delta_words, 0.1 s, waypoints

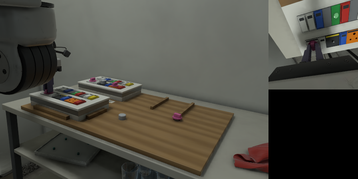R -326 255 862, 0 100 0, 85 0 -53, 15. Base. Camera 339, 1 27 96, 100 -5 0

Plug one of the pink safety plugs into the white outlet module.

R tipaway 0 open 6 B500500500
